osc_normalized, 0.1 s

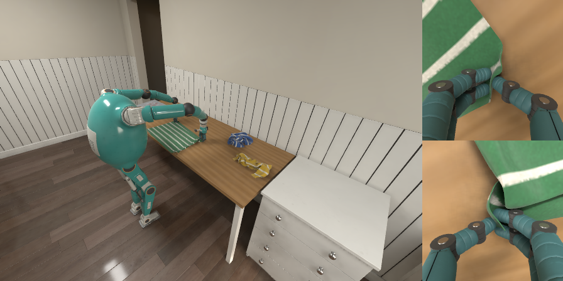R 560 -277 816, 0 0 -100, 33 94 0, 0, tips 0 -4 142, 12 8 144, -12 10 145. L 619 211 816, 1 -1 -100, 71 70 0, 0, tips 0 8 143, 12 -9 145, -12 -10 146. Base. Camera -407 -1263 1666, 63 58 -52, 70 -72 5

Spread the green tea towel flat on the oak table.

[0.005, -0.006, 0.027, 0.001, -0.007, 0.073, 1.00, 0.000, 0.000, 0.000, 0.000, 0.000, 0.000, 0.000, 0.000, 0.000, 0.001, 0.001, 0.026, -0.004, -0.013, 0.000, 1.00, 0.000, 0.000, 0.000, 0.000, 0.000, 0.000, 0.000, 0.000, 0.000, 0.000, 0.000, 0.000]
